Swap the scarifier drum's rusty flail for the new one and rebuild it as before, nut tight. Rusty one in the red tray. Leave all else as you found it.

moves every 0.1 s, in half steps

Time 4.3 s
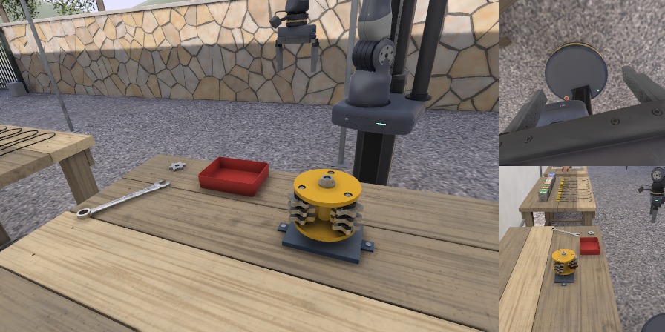C527 R533540488501600500420500561110e602443518

hold
B503498501
B510494504
B519489509
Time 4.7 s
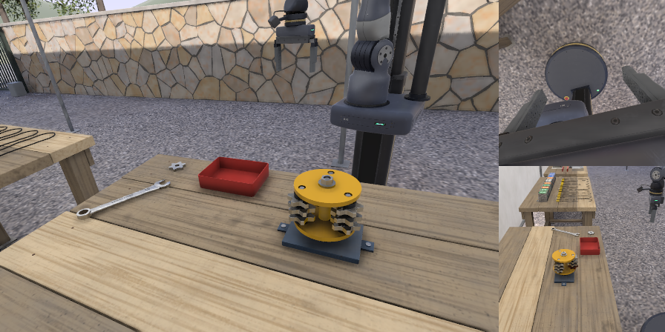C527 R531540487500600500420500560110e600443517

B529484513
B538479517
B545475520
B551471523
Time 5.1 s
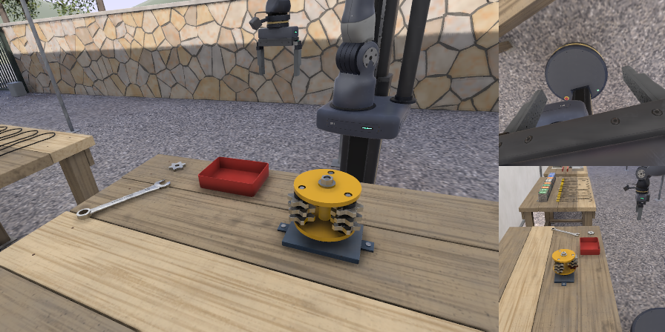C527 R515540474500600500417500556110e585443510

B554469524
B557468525
B558468526
B559468527
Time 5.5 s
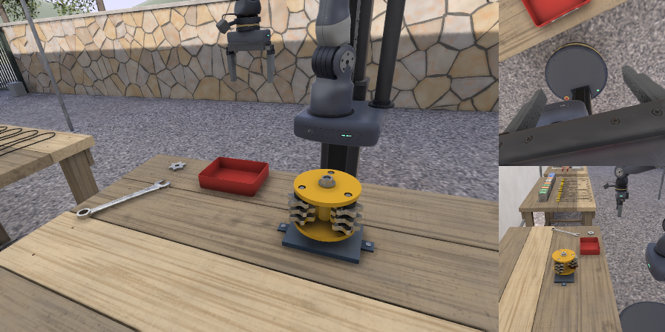C527 R494540455501600500413500549110e561443496

B555469525
B550472522
B545475520
B537479517
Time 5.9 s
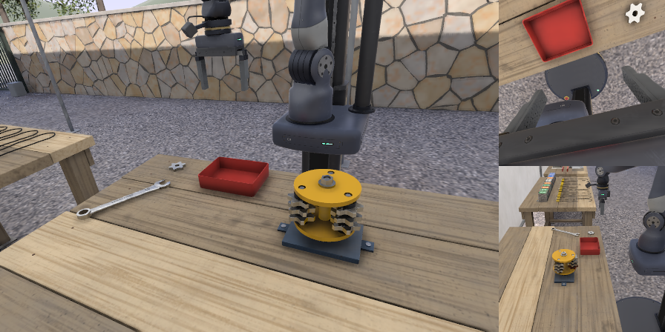C527 R477540437501600500410500543110e540443482

B529483514
B520489509
B511494505
hold
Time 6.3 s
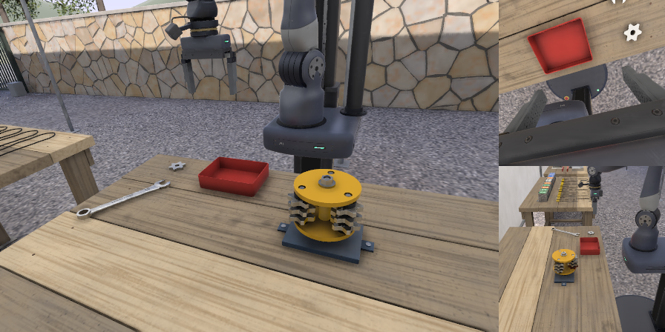C527 R471540430501600500409500541110e532443476

hold
hold
hold
R501500498500502500500
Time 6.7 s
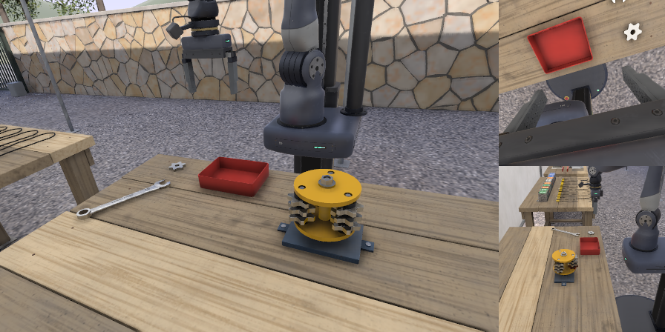C527 R472540431500600500409500541110e532443476

R512502484500514500500
R525506468500526500460
R538510448500542500460
R549514434500556500460
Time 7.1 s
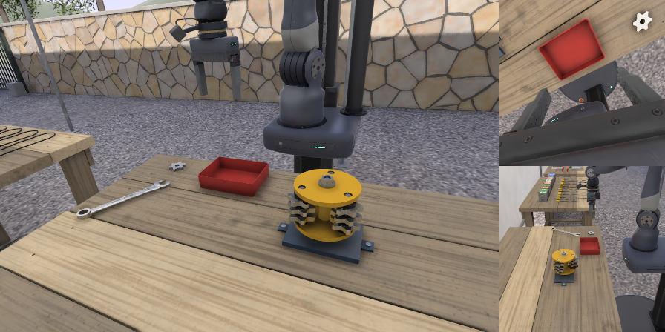C527 R478541422500600501421500562091e531443475

R556514425500562500464
R559514421498564499500
R559514421497564500500
R560516423498566499500
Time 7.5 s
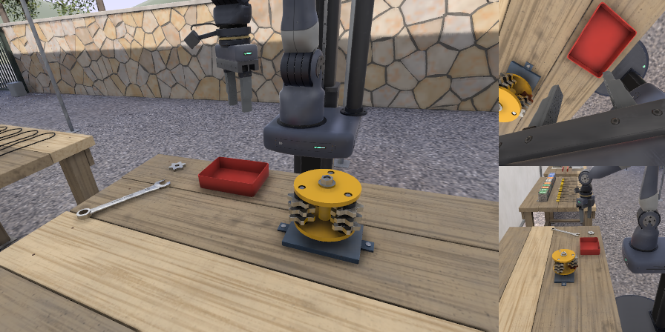C527 R490545406500600501458499591060e529444469

R559516424498566499500
R559516421498568499500
R559514421498566499500
R559514421498564499500
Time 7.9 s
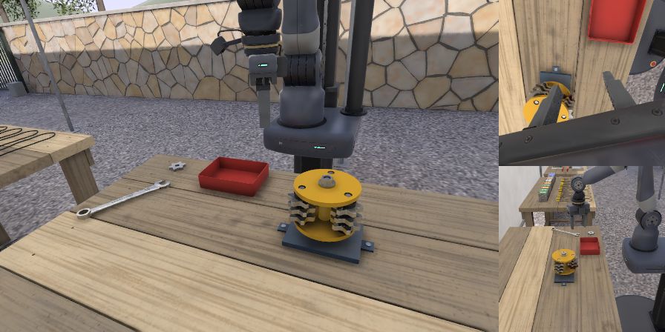C527 R503548389500600501506499600060e528446459

R557516423498564499500
R559516421498566499500
R557514423498566499500
R556514427498564499500
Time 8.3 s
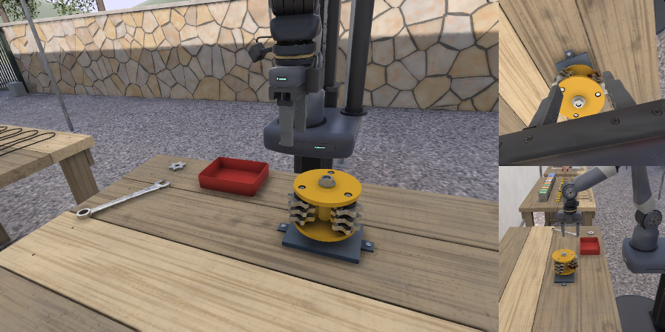C527 R516551372500600501552499585060e528450446

R555514429497562500500
R548512436497556500500
R538508451498544499500
R525504468498530499500
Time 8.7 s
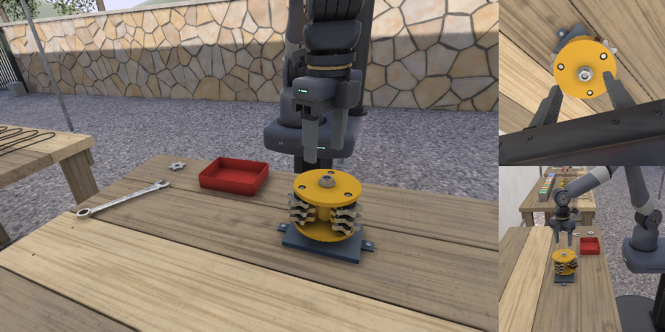C527 R526554360500600500580500560060e531454435

R511502486500516500500
R502500497500504500500
R499498502
hold
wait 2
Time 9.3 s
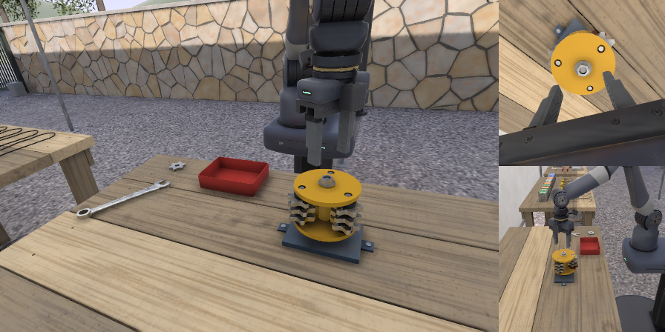C527 R527554358500600500582500557060e532455433

R498498503
hold
R498498503
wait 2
R500498503
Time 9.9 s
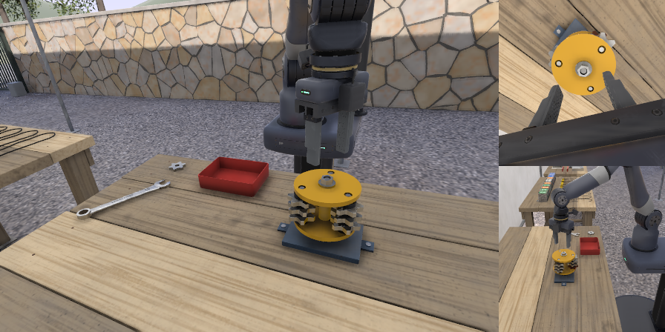C527 R526554359500600500582500557060e532455433

R499510504
R501530506500498500500
R502546507501498498470
R501550506501498498500
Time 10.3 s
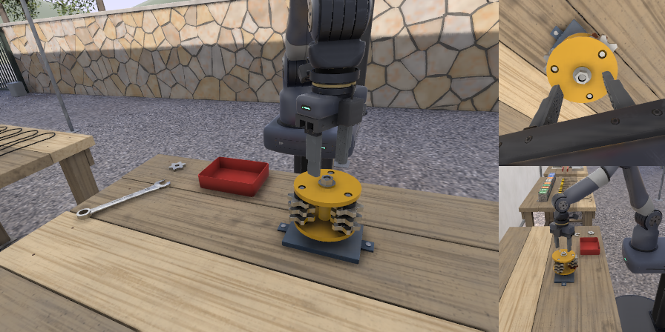C527 R527561359500600501581499558054e532456431

R499542504500498500500
R499526502
R500510503
hold
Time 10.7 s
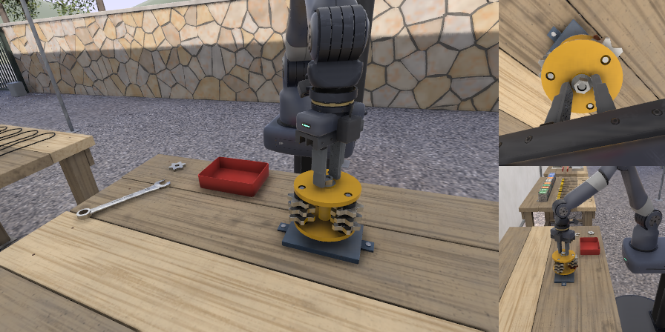C527 R527566360500600501581500559030e531458428

R499500502
R499498502500500500479
R499498502
hold
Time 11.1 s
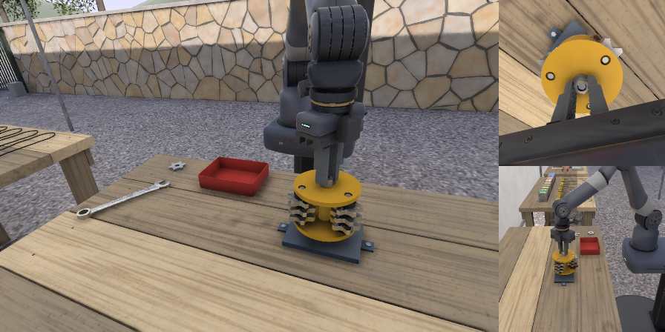C527 R527566360500600501581500559019e531458428

hold
hold
hold
R499498502498454499500
R499498502498408499500
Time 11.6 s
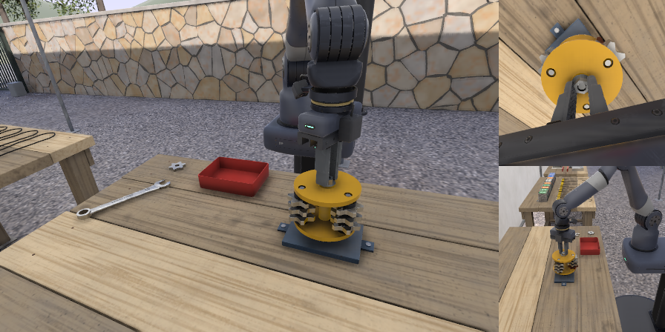C527 R527566360500600501566499575018e531458428

R499498502500390500500
R499498502500390500500
R499498502500388500500
R499498502500388500500
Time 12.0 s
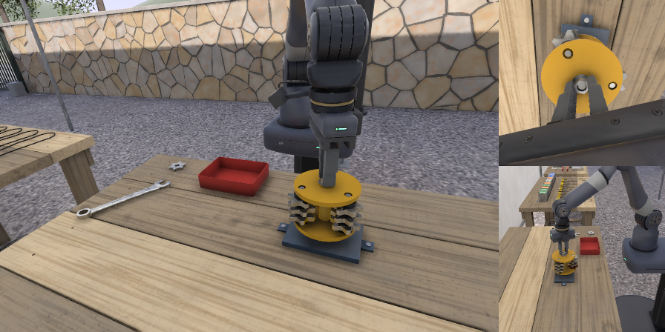C527 R527566360500600501490499599018e531458428

R499498502500390500500
R500498503500390500500
R500498503500388500500
R500498503500388500500
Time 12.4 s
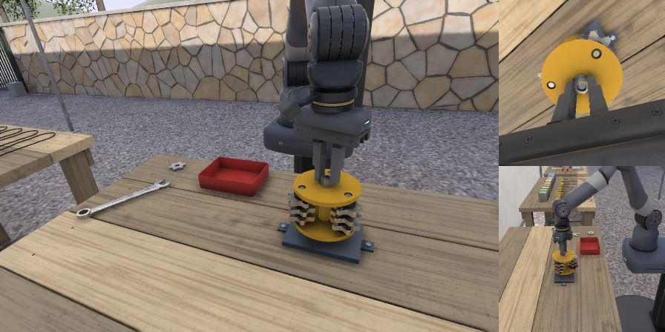C527 R527566359500600501420500560018e531458428

R500498503500390500500
R498498503500388500500
R498498503500390500500
R498498503500388500500
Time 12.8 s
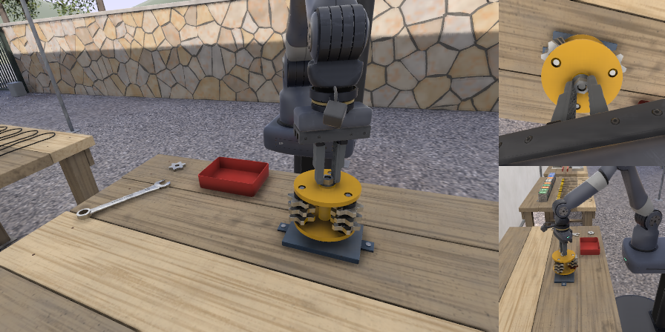C527 R527566359500600501401500483018e531458428

R498498503500388500500
R498498503500388500500
R498498503500390500500
R498498503500390500500
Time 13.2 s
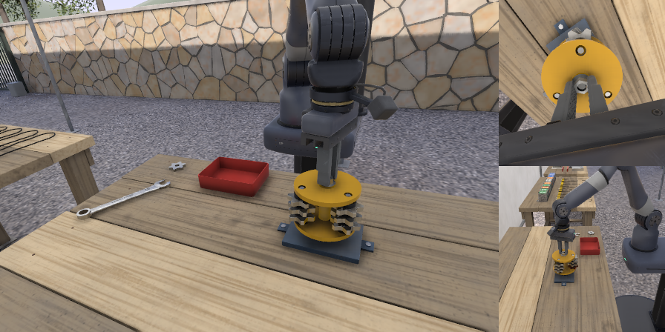C527 R527566359500600501446500416018e531458428

R498498503500388500500
R498500503500390500500
R498500503500388500500
R498500503500388500500
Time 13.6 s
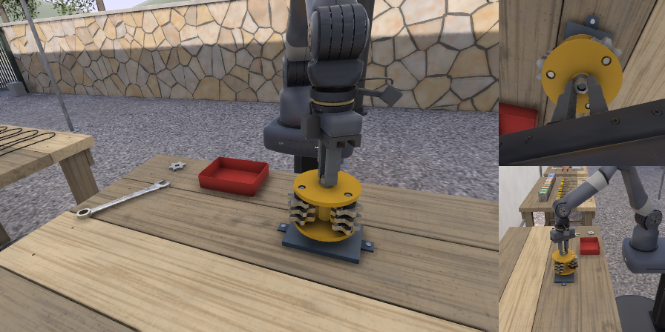C527 R527566360500600501525500403018e531458428

R498500503500390500500
R499500502500390500500
R499500502500390500500
R499500502500396500500
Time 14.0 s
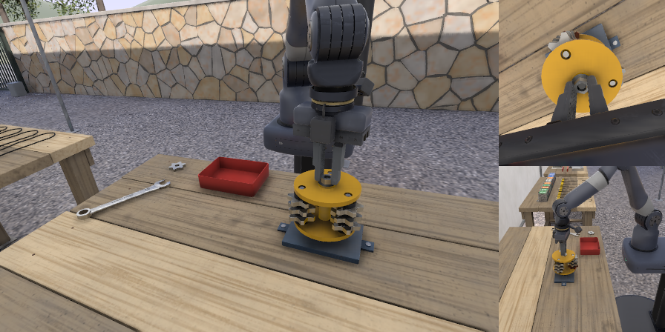C527 R527566360500600501588500452018e531458428

R499500502500436500500
R499500502500476500500
hold
hold
R499500502500502500510
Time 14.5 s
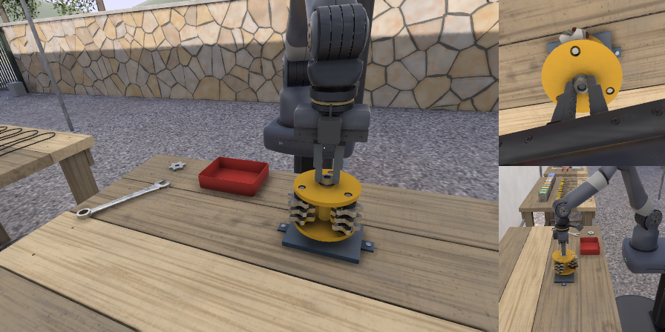C527 R527566360500600501595500470018e531458428

R499500502500504500509
hold
R499500502500510500500
R499500502500546500500
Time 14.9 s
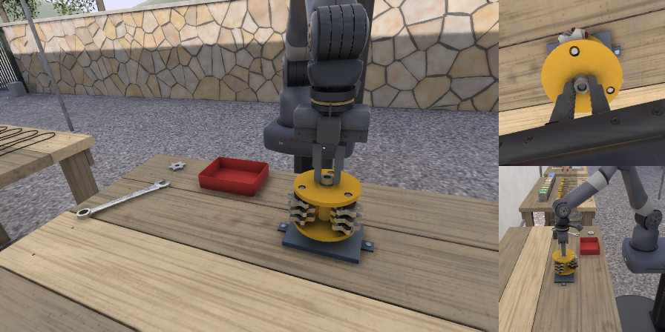C527 R527566360500600501594500466026e531458428

R499498502500586500500
R499498502500604500500
R499498502500606500500
R499498502500608500500
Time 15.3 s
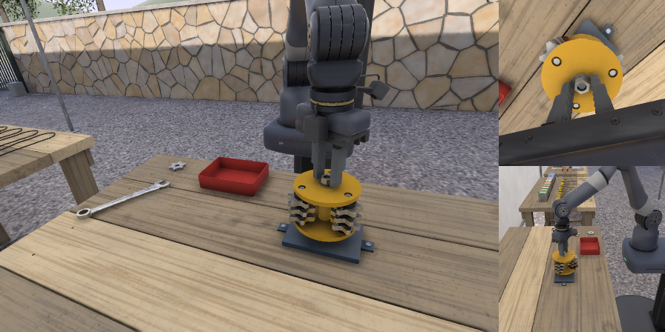C527 R527566360500600501549501413027e531458428

R499498502500606500500
R500498503500608500500
R500500503500608500500
R499500502500608500500
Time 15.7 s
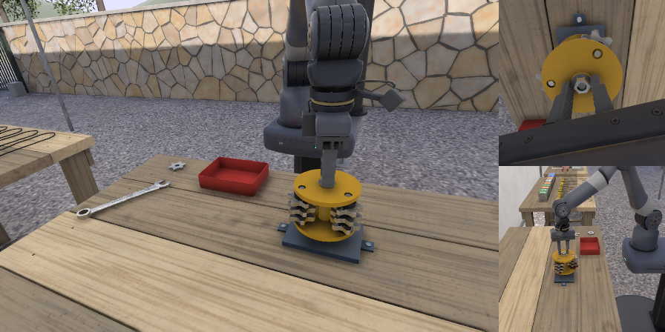C527 R527566360500600501471501404027e531458428

R499498502500606500500
R499498502500608500500
R500498503500608500500
R500498503500608500500
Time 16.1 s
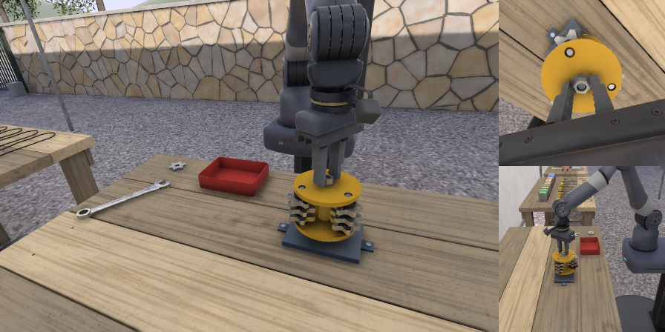C527 R527566360500600501411500454027e531458428

R499498502500608500500
R499500502500608500500
R499500502500608500500
R499498504500606500500
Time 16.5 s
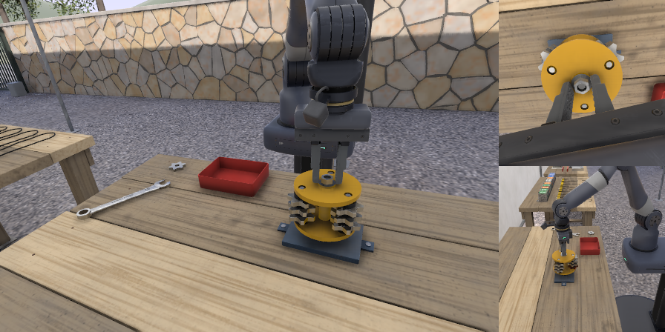C527 R527566359500600501405500531027e531458428

R499498502500608500500
R499498502500608500500
R499500502500608500500
R500500503499608502500
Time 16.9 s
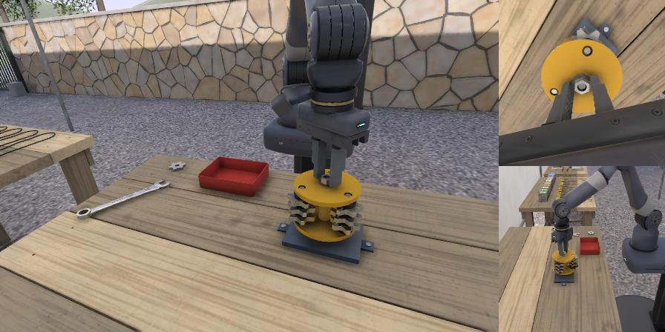C527 R527566360500600501456499590027e531458428

R500498503499608502500
R499498502498608499500
R499498502498608499500
R499498502500606500500
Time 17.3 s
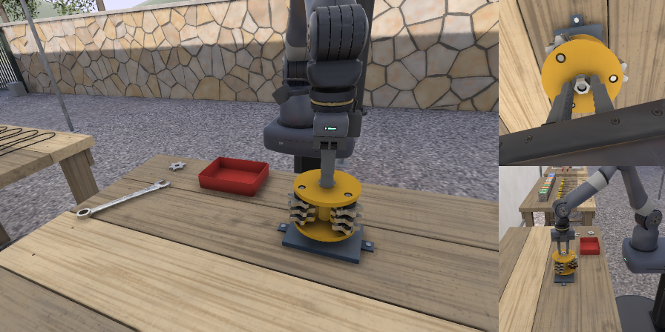C527 R527566360500600500535499594027e531458428

R499498502500598500500
R499500502500564500500
R500500503500524500500
R500498503500504500500
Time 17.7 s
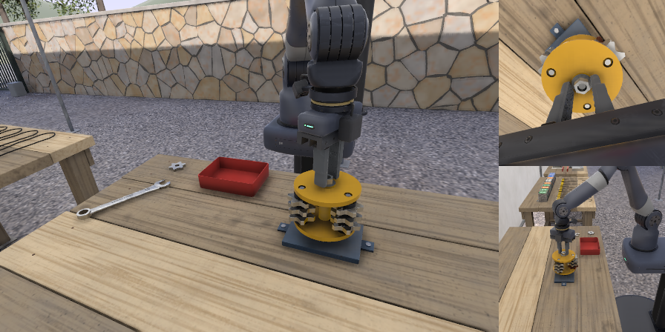C527 R527566360500600501574499567027e531458428

hold
R499498502500500500481
hold
hold
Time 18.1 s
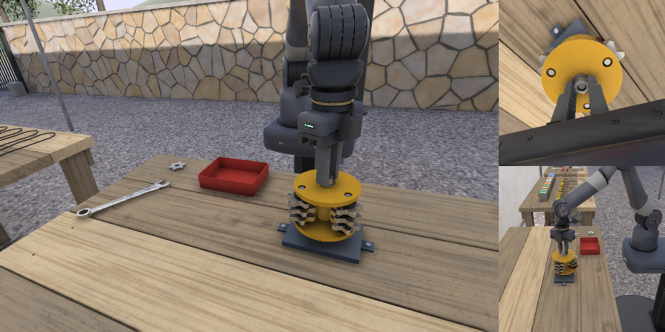C527 R527566360500600501574499567019e531458428

hold
R499498502500492500500
R499498502500454500500
R499498502500414500500
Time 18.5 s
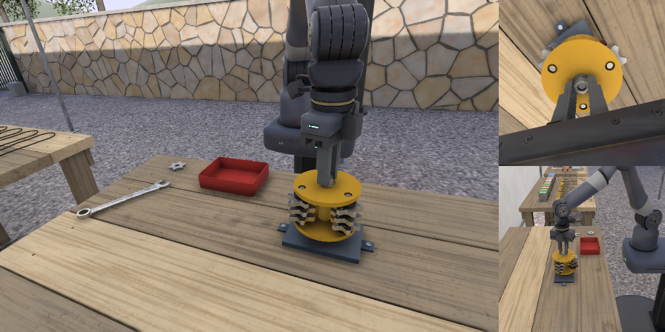C527 R527566360500600501557499582018e531458428

R499498502500396500500
R499498502500392500500
R499498502500392500500
R499498502500394500500
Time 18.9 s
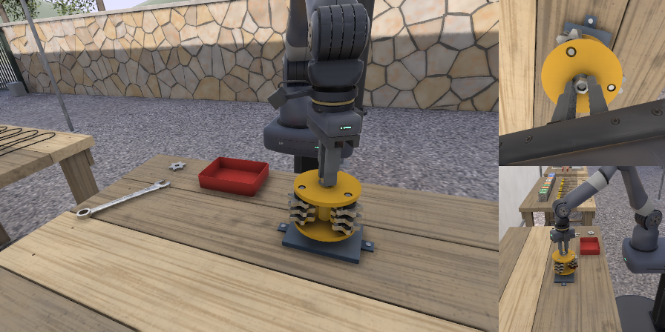C527 R527566360500600501481499598018e531458428

R499498502500394500500
R499498502500392500500
R499498502500390500500
R499498502500392500500
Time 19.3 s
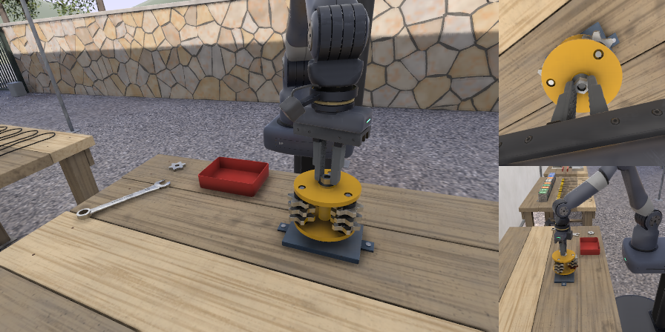C527 R527566360500600500416500554018e531458428

R499498502500392500500
R499498502500392500500
R499498502500390500500
R499498502500392500500
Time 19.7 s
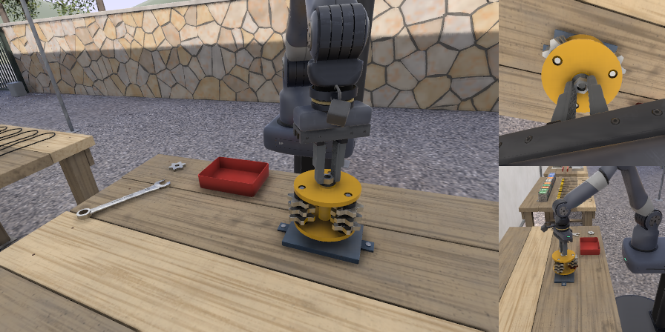C527 R527566360500600500403500477018e531458428

R499498502500390500500
R499498502500390500500
R499498502500390500500
R499498502500392500500
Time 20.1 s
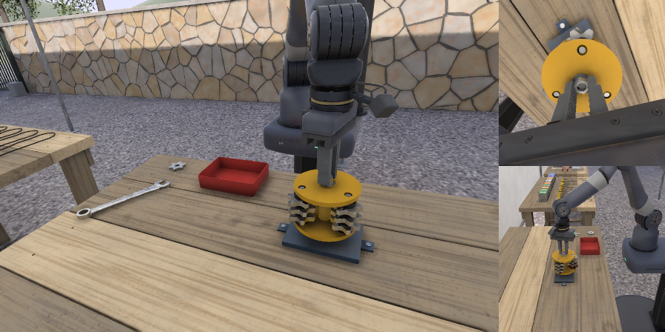C527 R527566360500600500449500414018e531458428

R499498502500392500500
R499498502500392500500
R499498502500392500500
R499498502500392500500
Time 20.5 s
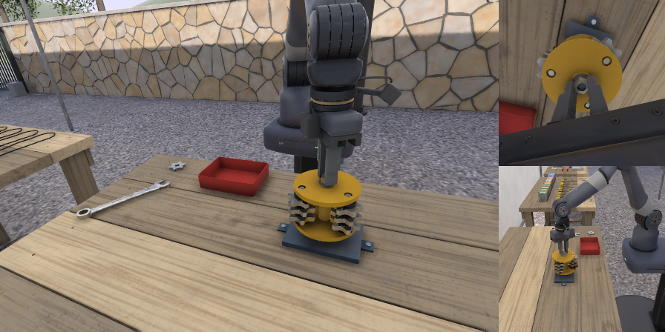C527 R527566360500600501527500404018e531458428

R499498502500394500500
R499498502499392502500
R499498502499392502500
R499498502500398500500
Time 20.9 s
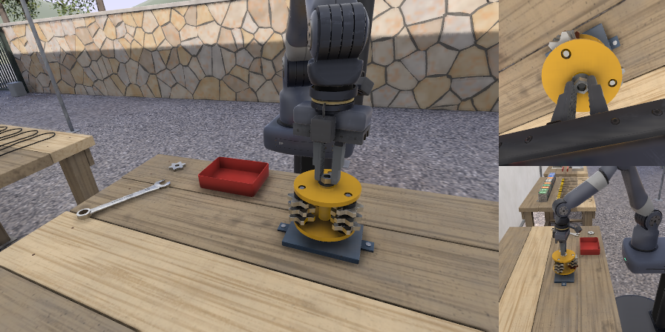C527 R527566360500600501588500452018e531458428

R499498502500436500500
hold
hold
hold
R499500502500502500510
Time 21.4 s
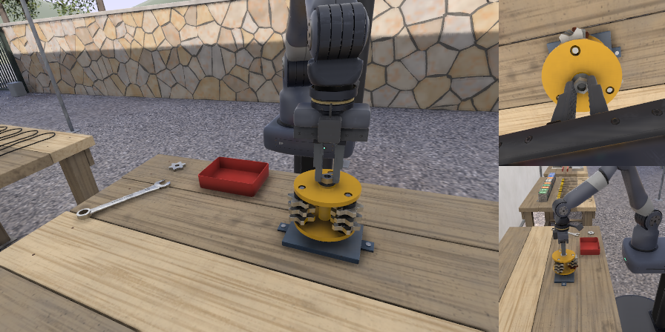C527 R527566360500600501595500470018e531458428

R499500502500502500509
R499500502500504500500
R499498502500510500500
R499498504500546500500
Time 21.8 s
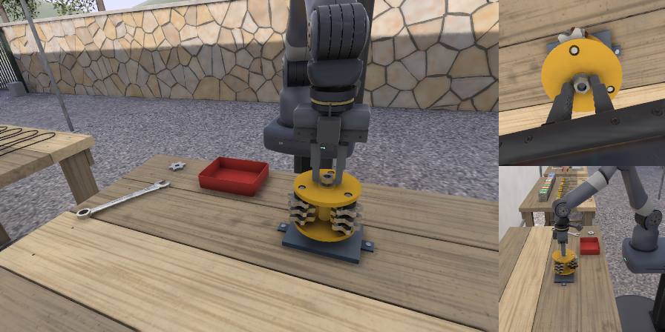C527 R527566359500600501594500466027e531458428

R499498504500586500500
R499498502500604500500
R499498502500606500500
R499500502500608500500
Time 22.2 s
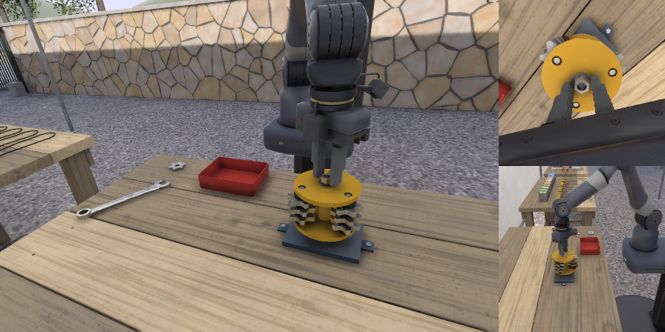C527 R527566360500600501550501413027e531458428

R500500503500608500500
R500498503500606500500
R499498502500608500500
R499498502500606500500
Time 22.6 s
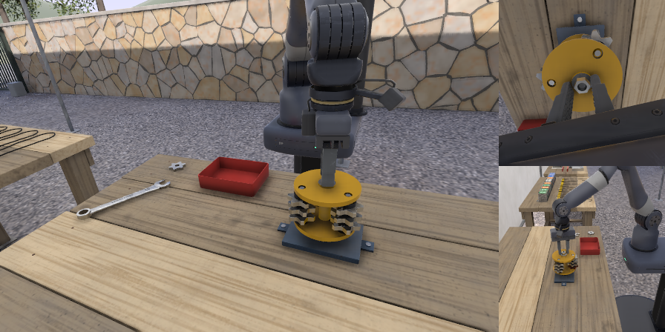C527 R527566360500600501472501404027e531458428

R499498502500608500500
R500498503500610500500
R499500502500608500500
R499500502500608500500
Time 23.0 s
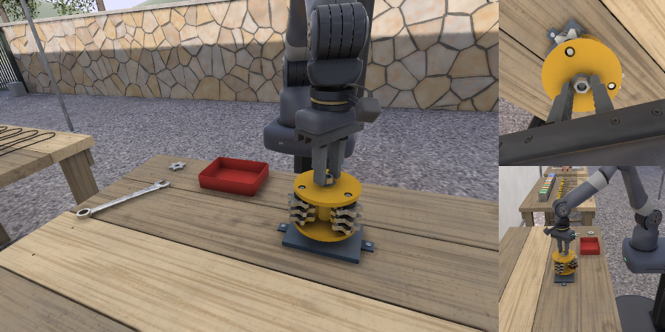C527 R527566360500600501412500453027e531458428

R499498502500608500500
R500498503500610500500
R500498503500606500500
R499498502500608500500
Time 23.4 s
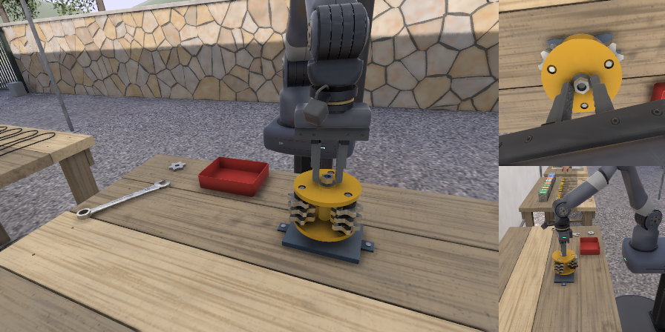C527 R527566360500600501405500531027e531458428

R499498502500608500500
R499500502500610500500
R499500502500608500500
R499498502500608500500
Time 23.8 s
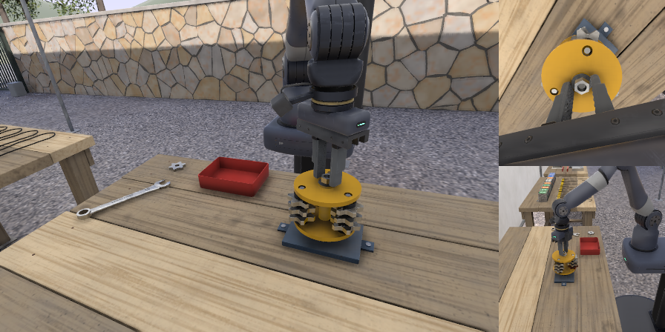C527 R527566359500600501456499590027e531458428

R500498503500608500500
R500498503499606502500
R499498502499606502500
R499498502498608499500
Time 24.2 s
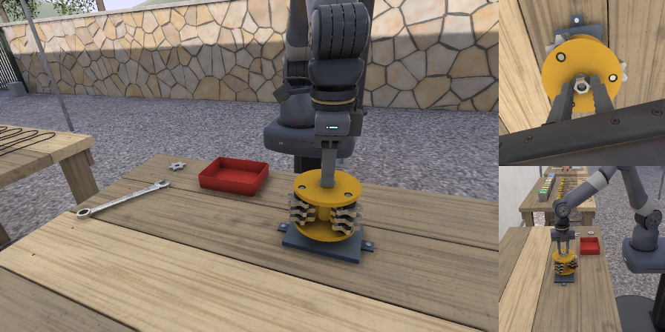C527 R527566360500600501534499594027e531458428

R499500502498600499500
R498500503500562500500
R500498503500524500500
R499498502500504500500
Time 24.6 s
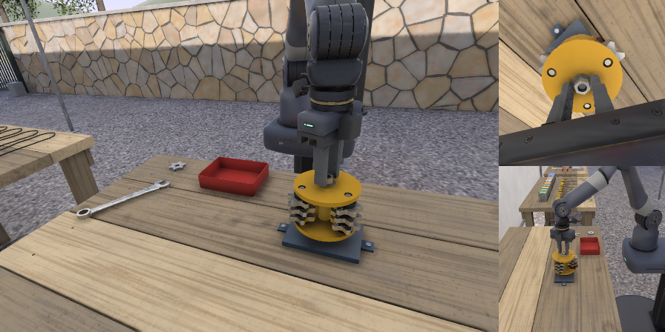C527 R527566360500600501574499567027e531458428

hold
R499498502500500500481
hold
hold
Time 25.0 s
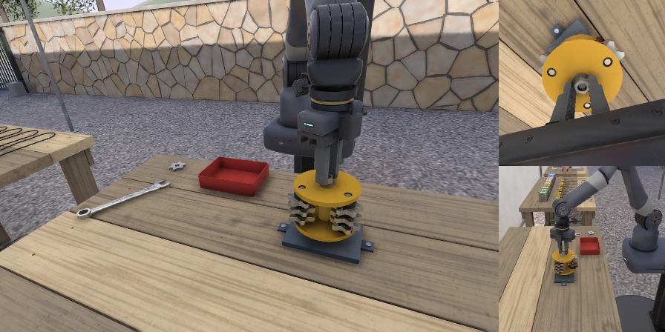C527 R527566360500600501574499567019e531458428

hold
R499500502500492500500
R499500502500454500500
R499500502500414500500
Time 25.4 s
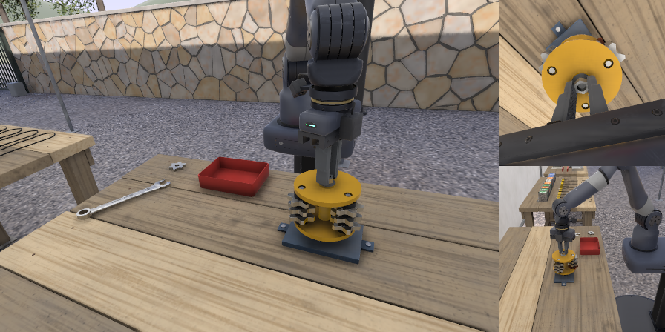C527 R527566360500600501564499577018e531458428

R499500502500396500500
R499500502500394500500
R499500502500392500500
R499500502500390500500
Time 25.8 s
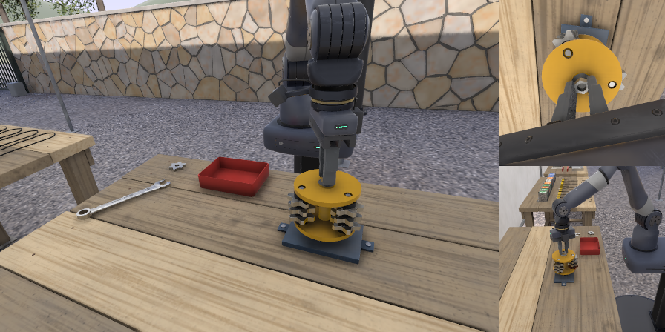C527 R527566360500600501491499600018e531458428

R500500503500392500500
R500500503500392500500
R500500503500394500500
R500500503500394500500
